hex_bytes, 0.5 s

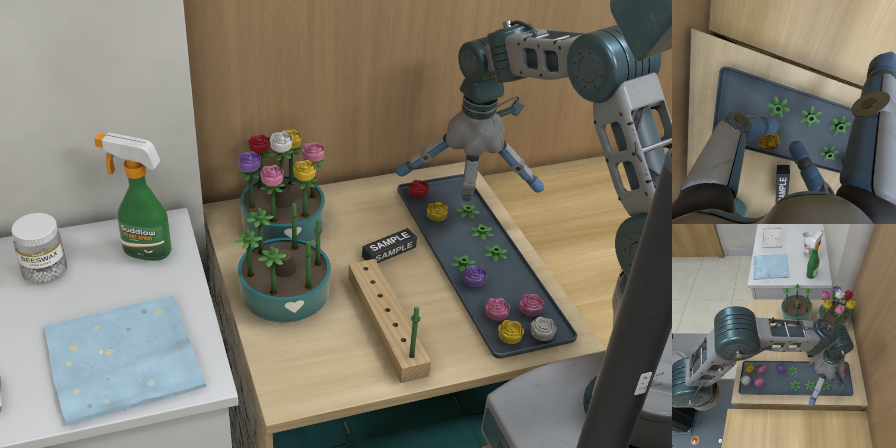R 263 977 1319, 0 100 -1, -17 -1 -98, 28, tips 0 -24 158, 124 0 138, 0 24 157, -124 0 138. Base. Camera 1059, 1 63 78, 100 -2 0

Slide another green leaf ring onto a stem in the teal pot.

83E7528E180A7FC7EDD2C800800800800800800800800800800800800800800800
